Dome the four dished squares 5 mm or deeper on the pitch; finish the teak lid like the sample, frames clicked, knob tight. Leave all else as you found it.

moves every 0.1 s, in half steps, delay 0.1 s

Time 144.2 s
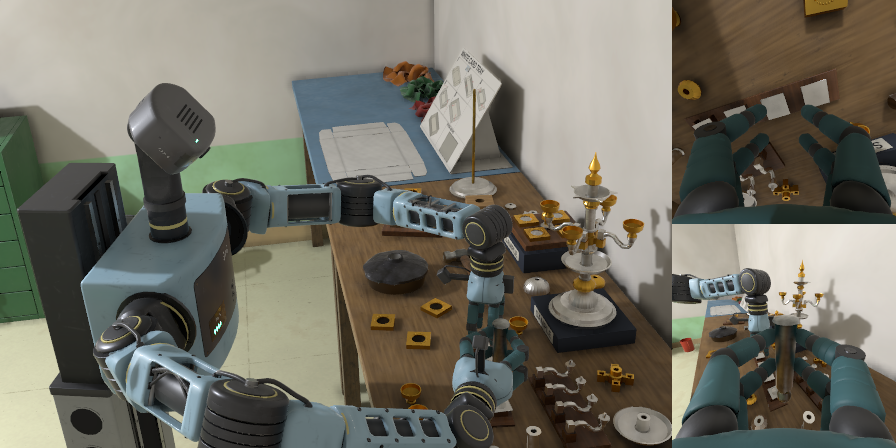C526 R554680504539500592592498461014t519486631i519517630m481516631r481486630e466649428 L561719572501600500540500592035t519525631i519474631m481475631r481526631e502671622

L497506546500546500500
L497502522500522500500
hold
hold
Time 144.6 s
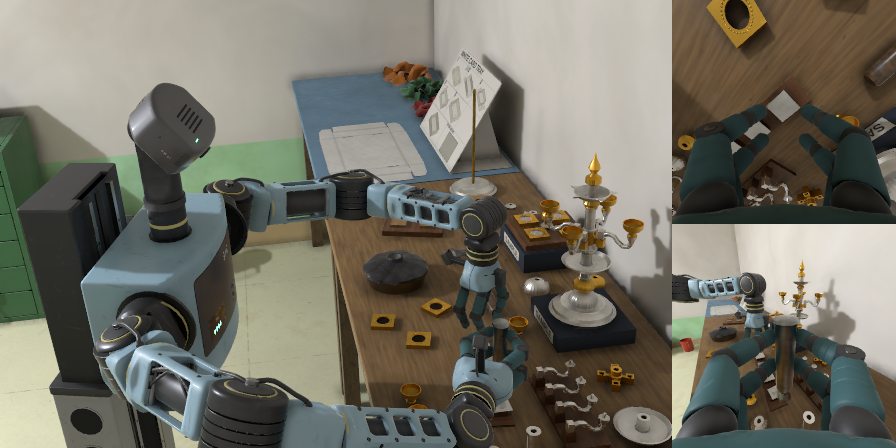C526 R554680504539500592592498461015t518486631i519517630m481516630r481486630e466649428 L560720582500600500569500573035t519525631i519474631m481475631r481526631e499671629

hold
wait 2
L498498498
hold
hold
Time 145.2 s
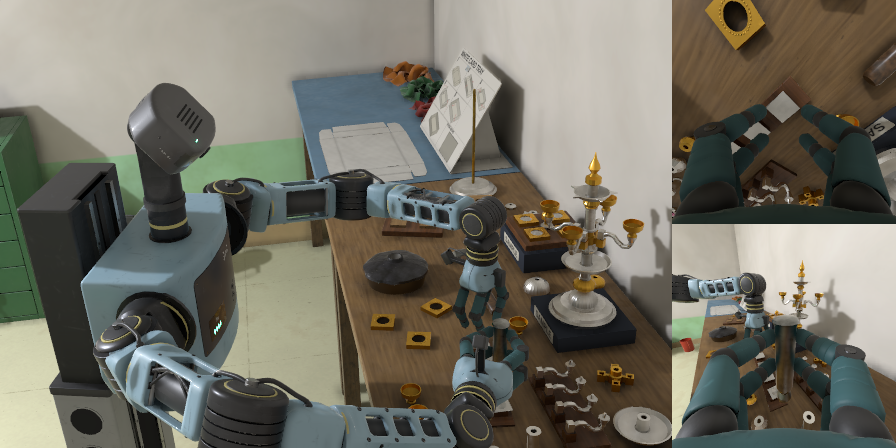C526 R554680504539500592592498461015t518486631i519517630m481516630r481486630e466649428 L560720582500600500569500572035t519525631i519474631m481475631r481526631e499671629

hold
L496512499500502500500
L494528501
L494544501500504500500
L494552501
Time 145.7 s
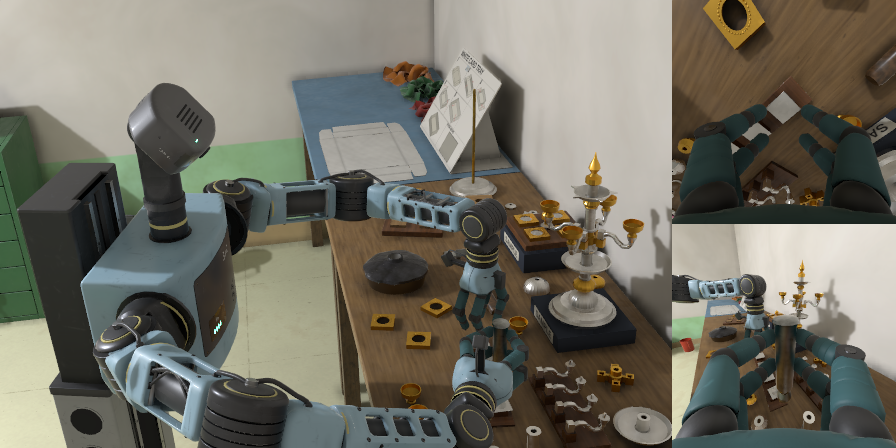C526 R554680504539500592592498461015t518486631i519517630m481516630r481486630e466649428 L560722582500600500569500572035t519525631i519474631m481475631r481526631e499672629

L496546501
L496538501
L496522501
L496510499
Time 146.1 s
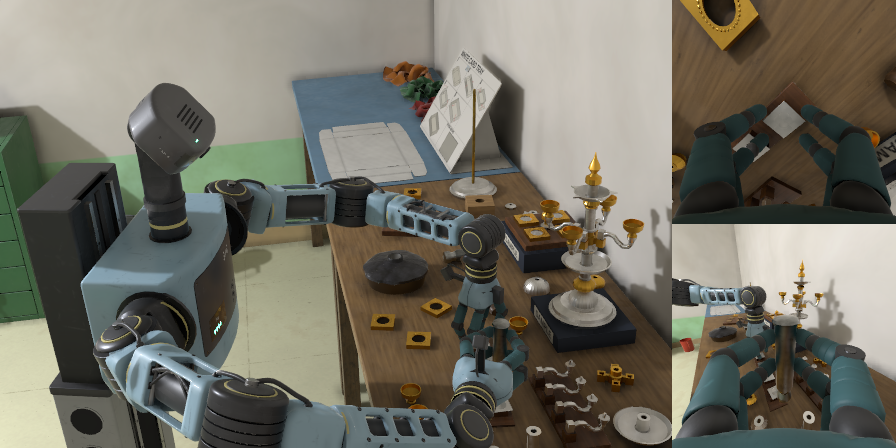C526 R554680504539500592592498461015t518486631i519517630m481516630r481486630e466649428 L560730582500600500570500571035t519525631i519474631m481475631r481526631e498675629

hold
hold
Lt500495500i500505500m500505500r500494500
hold
Lt500495500i500505500m500505500r500494500
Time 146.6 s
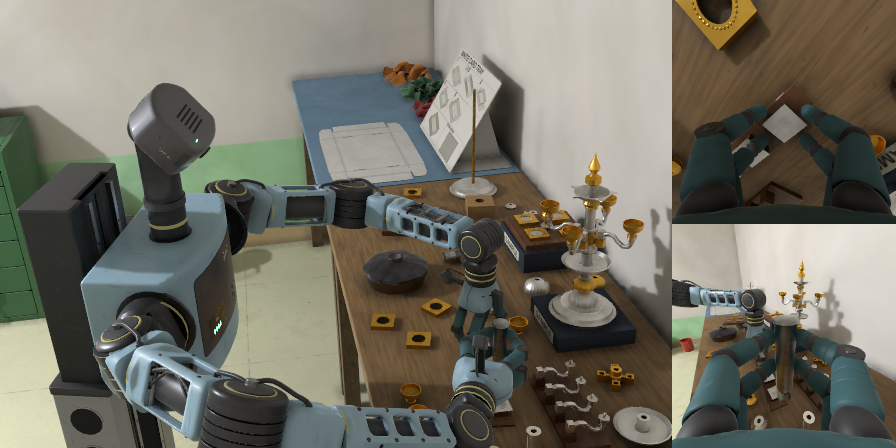C526 R554680504539500592592498461015t518486631i519517630m481516630r481486630e466649428 L560732582500600500570500571033t519524631i519475631m481475631r481525631e498676629

Lt500495500i500505500m500505500r500494500
Lt500495500i500505500m500505500r500494500
Lt500495500i500505500m500505500r500494500
Lt500495500i500505500m500505500r500494500
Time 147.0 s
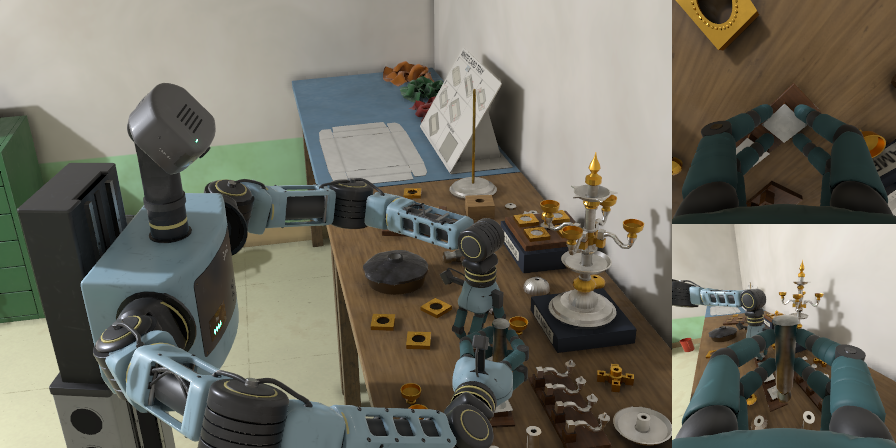C526 R554680504539500592592498461015t518486631i519517630m481516630r481486630e466649428 L560732582500600500570500571020t519518631i519481631m481482631r481517631e498676629

Lt500495500i500505500m500505500r500494500
Lt500499500i500505500m500500501r500499500
Lt500501500i500505500m500499500
Li500506500
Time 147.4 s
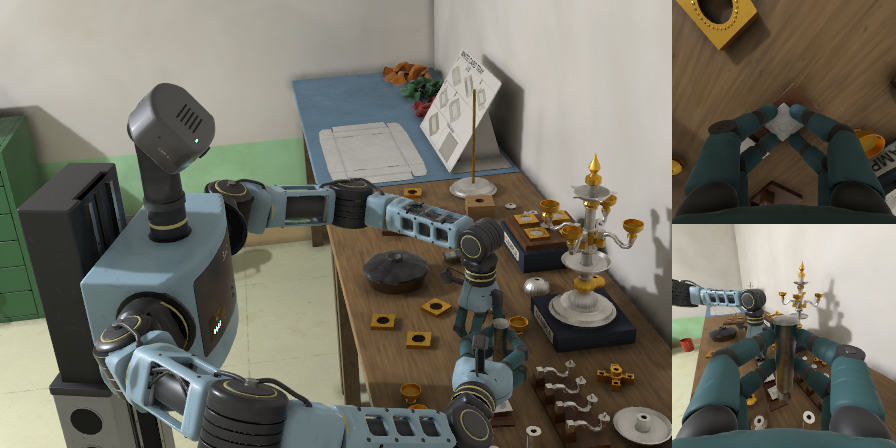C526 R554680504539500592592498461015t518486631i519517630m481516630r481486630e466649428 L560731582500600500570500571011t519513631i519486631m481485632r481513632e498676629

Li500506500
Li500506500
Li500507499
Lt500497499i500505498m500504499r500495498
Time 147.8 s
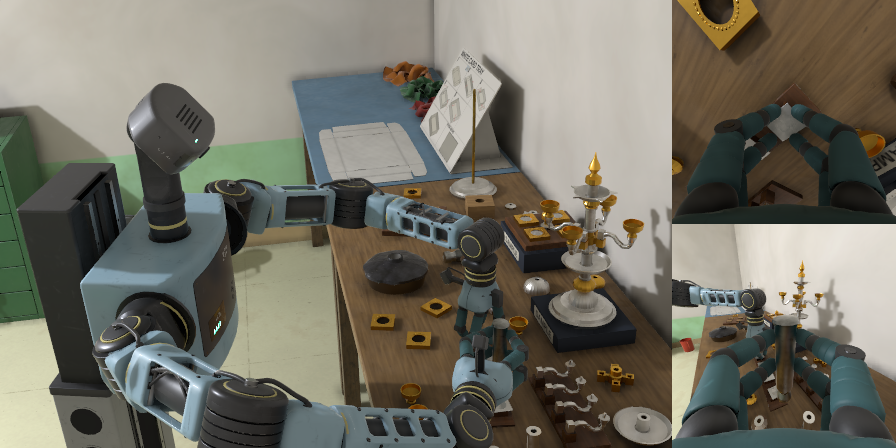C526 R554680504539500592592498461015t518486631i519517630m481516630r481486630e466649428 L560731582500600500570500571009t519515631i519490632m481484631r481514632e498676628

Lt500493497i500509495m500509497r500490496
Li500509495m500509497r500490496
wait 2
L498494502i500508497
L498486502
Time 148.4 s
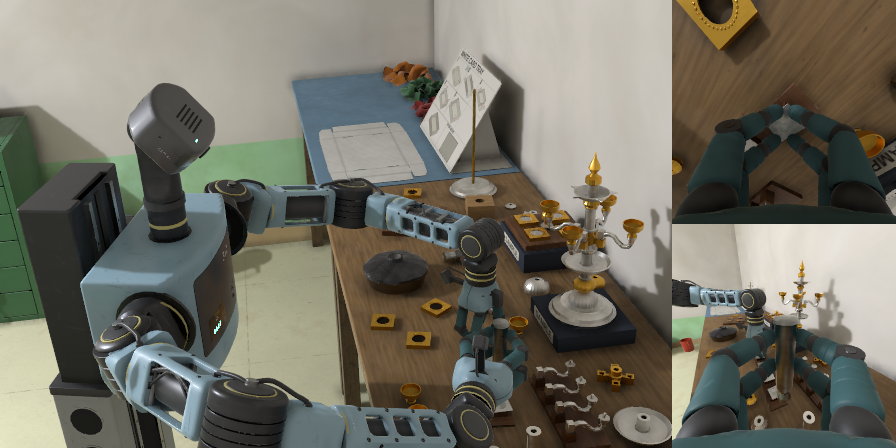C526 R554680504539500592592498461015t518486631i519517630m481516630r481486630e466649428 L560731582500600500570500571004t519512630i519492631m481489630r481511631e498676629

L498474500t500497500i500507498m500503499r500493498e504484499
L498464500t500498500i500506498m500502499r500494498
L498470500
hold
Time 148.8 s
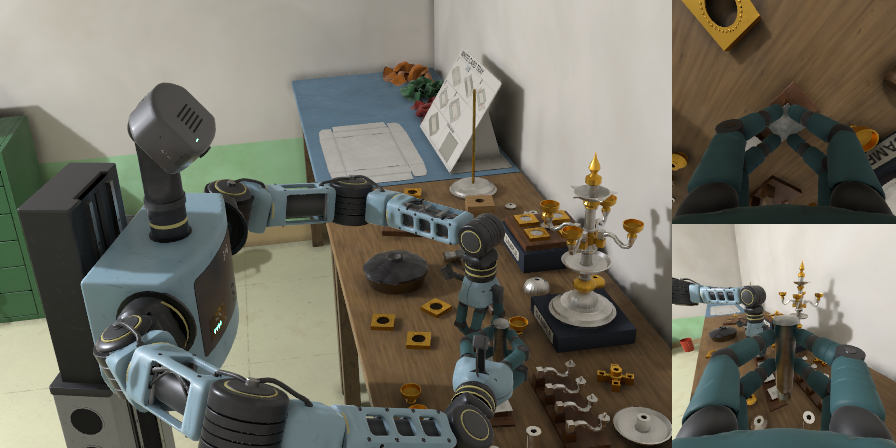C526 R554680504539500592592498461015t518486631i519517630m481516630r481486630e466649428 L560728582500600500570500571004t519511630i519492631m481489630r481511631e498674629

hold
hold
L498512502
L498522502
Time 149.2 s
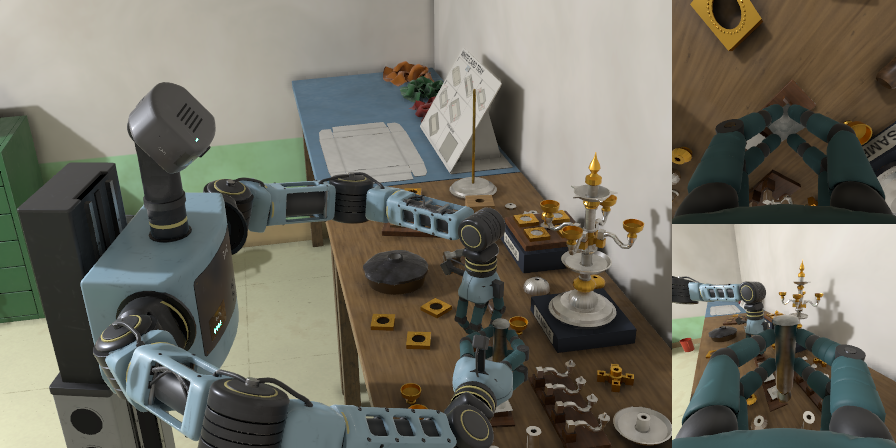C526 R554680504539500592592498461015t518486631i519517630m481516630r481486630e466649428 L560726582500600500570500571004t519511630i519492631m481489630r481511631e498673629

L498530502
L498528500
L498518500
hold
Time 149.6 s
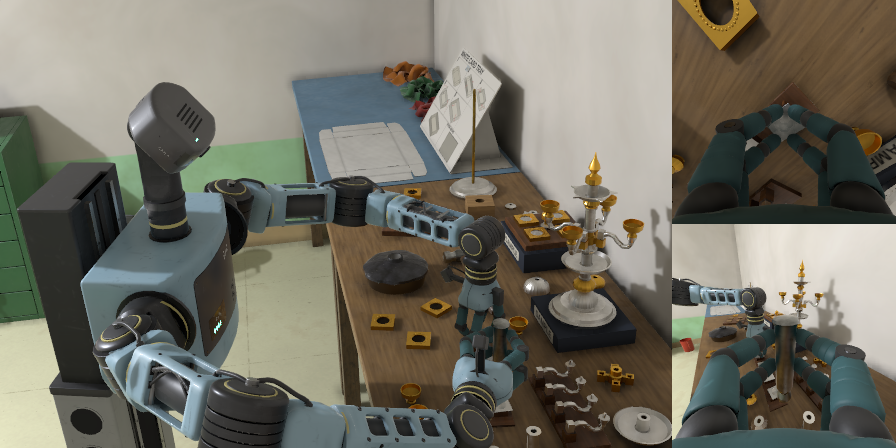C526 R554680504539500592592498461015t518486631i519517630m481516630r481486630e466649428 L560731582500600500570500571004t519511630i519492631m481489630r481511631e498675629

hold
Lt500498499m500503499
Lt500497499i500507497m500504499r500493498
Li500508496m500505498r500492497
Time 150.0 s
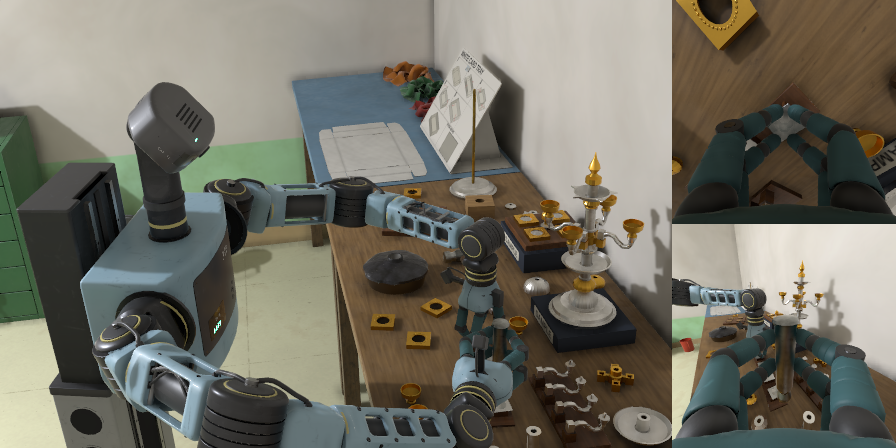C526 R554680504539500592592498461015t518486631i519517630m481516630r481486630e466649428 L560731582500600500570500571004t519511630i519492631m481489630r481511631e498675628

L498498502
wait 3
Li500507497m500504498r500493497
L498500500t500502500i500501499m500499500r500498499
Lt500507501i500492500m500493501r500506500
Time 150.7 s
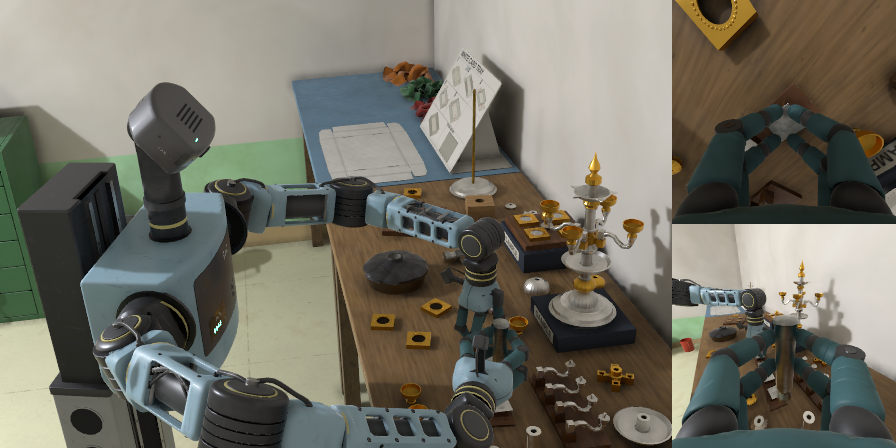C526 R554680504539500592592498461015t518486631i519517630m481516630r481486630e466649428 L560731582500600500570500571004t519511630i519491631m481489630r481511631e498675629

Lt500510501i500488500m500490501r500510500
Li500487500r500511500
Rt501529483 Li500492500r500507500
Lr500503500
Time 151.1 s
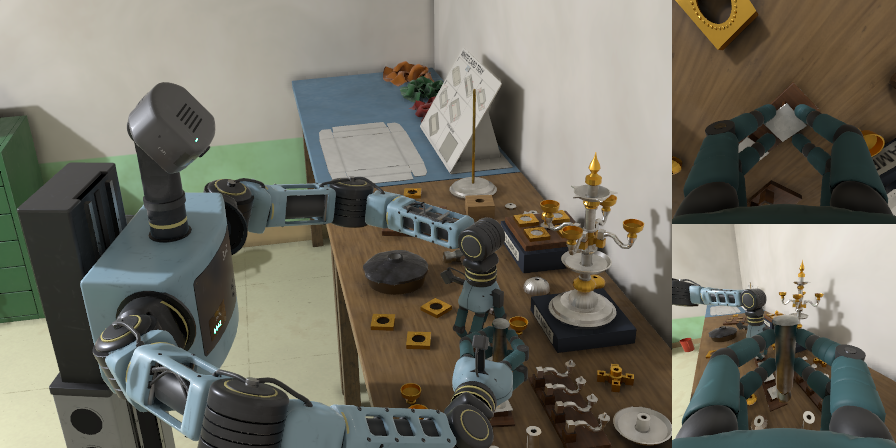C526 R554680504539500592592498461015t518486631i519517630m481516630r481486630e466649428 L560731582500600500570500571022t519520631i519482631m481481631r481519631e498675628

Li500499500
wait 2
Lt500494500i500504500m500505500r500496500
hold
Lt500494499i500504500r500496500
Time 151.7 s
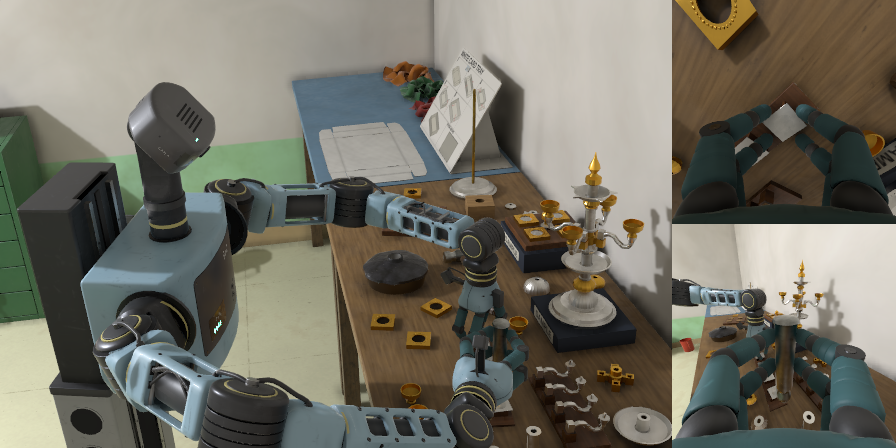C526 R554680504539500592592498461014t519486631i519517630m481516630r481485630e466649428 L560731582500600500570500571022t519518631i519480631m481481631r481520631e498675629

Lt500494499i500504500m500505500r500496500
Lt500495500i500504500m500504500r500496500
Lt500496500i500504500m500504500r500496500
Lt500496500i500504500m500505500r500496500
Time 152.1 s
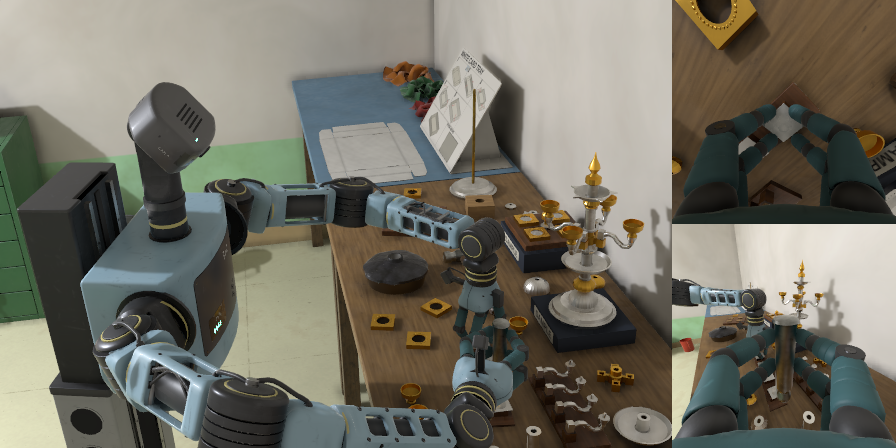C526 R554680504539500592592498461014t519486631i519517630m481516630r481485630e466649428 L560731582500600500570500571011t519512631i519485631m481486631r481515631e498675629

Lt500495500i500504500m500505500r500496500
Lt500495500i500504500m500505500r500496500
Lt499500500i500504500m500505500r500496500
Lt500501499i500505500m500501499r500496500
